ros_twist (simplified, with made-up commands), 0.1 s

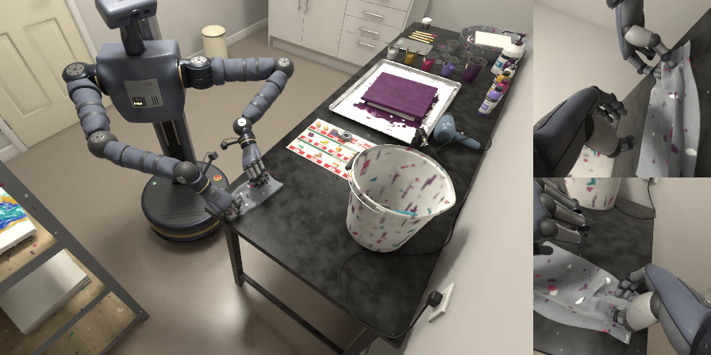R 529 306 18, -23 29 -93, 75 66 2, 20, tips 15 29 124, 24 63 125, 6 66 125, -10 41 64, -21 39 58. L 466 417 69, 47 46 -75, -88 28 -37, 36, tips 15 -21 124, 21 -72 125, 4 -72 125, -12 -73 122, -27 -75 109. Camera 1177 351 898, -66 8 -75, 12 99 0

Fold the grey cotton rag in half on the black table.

right_twist: {linear: {x: 0.000, y: 0.000, z: 0.000}, angular: {x: -0.02, y: -0.10, z: 0.00}}
right_gripper: {position: 0.023}
right_thumb: {thumb_x: -0.001, thumb_y: -0.017, thumb_z: 0.010}
right_index: {index_x: 0.000, index_y: 0.009, index_z: 0.010}
right_middle: {middle_x: 0.000, middle_y: 0.000, middle_z: 0.000}
right_ring: {ring_x: 0.002, ring_y: 0.002, ring_z: 0.012}
right_little: {little_x: 0.000, little_y: 0.000, little_z: 0.000}
left_twist: {linear: {x: 0.000, y: 0.000, z: 0.000}, angular: {x: 0.00, y: 0.00, z: 0.00}}
left_gripper: {position: 0.036}
left_thumb: {thumb_x: 0.000, thumb_y: 0.000, thumb_z: 0.000}
left_index: {index_x: 0.000, index_y: 0.000, index_z: 0.000}
left_middle: {middle_x: 0.000, middle_y: 0.000, middle_z: 0.000}
left_ring: {ring_x: 0.000, ring_y: 0.000, ring_z: 0.000}
left_little: {little_x: 0.000, little_y: 0.000, little_z: 0.000}
